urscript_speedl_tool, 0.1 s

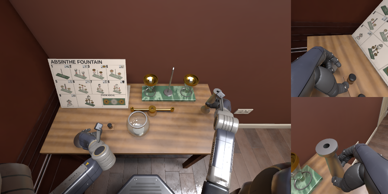R 349 596 397, -24 70 67, 94 0 33, 28, tips 14 25 124, 24 67 126, 7 69 125, -10 42 56, -22 42 51. L -262 658 268, 1 71 71, 100 0 0, 26, tips 15 -18 124, 15 -75 126, 6 -44 74, -10 -40 66, -22 -39 60. Base. Head 0 54. Camera 734, 0 81 59, 100 0 0

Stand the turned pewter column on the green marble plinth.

speedl(in_tool([0.210, -0.072, -0.067, -0.06, 0.08, 0.03]), a=5) # right
rq_move(219) # right
set_thumb([0.000, 0.000, 0.000]) # right
set_index([0.000, 0.000, 0.000]) # right
set_middle([0.000, 0.000, 0.000]) # right
set_ring([0.000, 0.000, 0.000]) # right
set_little([0.000, 0.000, 0.000]) # right
speedl(in_tool([0.000, 0.000, 0.000, 0.00, 0.00, 0.00]), a=5) # left
rq_move(187) # left
set_thumb([0.000, 0.000, 0.000]) # left
set_index([0.000, 0.000, 0.000]) # left
set_middle([0.000, 0.000, 0.000]) # left
set_ring([0.000, 0.000, 0.000]) # left
set_little([0.000, 0.000, 0.000]) # left
set_base([0.000, 0.000, 0.00])
set_head([0.00, 0.00])
